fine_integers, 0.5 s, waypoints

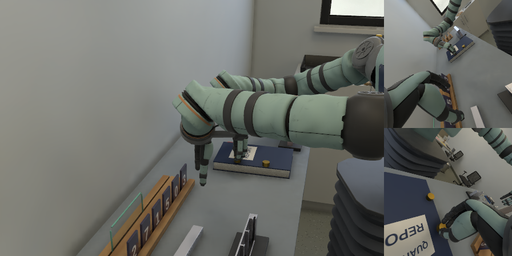R 433 -168 48, 1 -1 -100, -29 96 -1, 9, tips 11 27 104, 17 48 104, 3 49 105. L 534 158 153, 0 0 -100, -4 100 0, 55, tips 12 -5 104, 18 -73 105, 4 -73 105. Base. Camera 535 1004 571, 2 -93 -35, -100 -3 1
43333,-16752,4791,-4526,31011,-103,878,1100,2748,10430,1749,4826,10449,329,4946,10524,53368,15789,15331,-629,31408,-50,5514,1236,-542,10442,1752,-7309,10503,381,-7322,10507,0,0,0

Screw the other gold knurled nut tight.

43508,-16783,3546,12970,28608,-83,0,1444,3300,10412,1847,4821,10549,337,4883,10512,53558,15793,15244,-633,31422,-35,5528,1218,-491,10454,1752,-7305,10501,377,-7369,10454,-2,8,-2
